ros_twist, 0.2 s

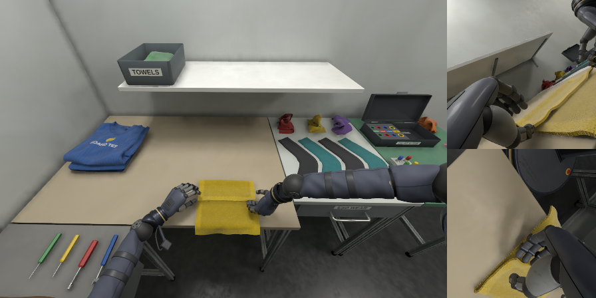R 512 -138 40, 74 35 -57, -66 22 -72, 27, tips 15 26 124, 21 68 125, 4 68 125, -13 68 122, -28 70 109. L 521 114 36, 58 -57 -58, -42 40 -81, 25, tips 15 -27 124, 21 -67 125, 4 -67 125, -13 -67 122, -27 -69 109. Base. Head 0 43. Camera 133 0 665, 73 0 -68, 0 -100 0

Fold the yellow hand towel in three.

right_twist: {linear: {x: -0.069, y: -0.061, z: 0.035}, angular: {x: 0.00, y: 0.00, z: 0.00}}
right_gripper: {position: 0.027}
right_thumb: {thumb_x: 0.000, thumb_y: 0.000, thumb_z: 0.000}
right_index: {index_x: 0.000, index_y: 0.000, index_z: 0.000}
right_middle: {middle_x: 0.000, middle_y: 0.000, middle_z: 0.000}
right_ring: {ring_x: 0.000, ring_y: 0.000, ring_z: 0.000}
right_little: {little_x: 0.000, little_y: 0.000, little_z: 0.000}
left_twist: {linear: {x: -0.060, y: 0.061, z: 0.030}, angular: {x: 0.00, y: 0.00, z: 0.00}}
left_gripper: {position: 0.025}
left_thumb: {thumb_x: 0.000, thumb_y: 0.000, thumb_z: 0.000}
left_index: {index_x: 0.000, index_y: 0.000, index_z: 0.000}
left_middle: {middle_x: 0.000, middle_y: 0.000, middle_z: 0.000}
left_ring: {ring_x: 0.000, ring_y: 0.000, ring_z: 0.000}
left_little: {little_x: 0.000, little_y: 0.000, little_z: 0.000}
cmd_vel: {linear: {x: 0.000, y: 0.000}, angular: {z: 0.00}}
head: {pan: 0.00, tilt: 0.00}
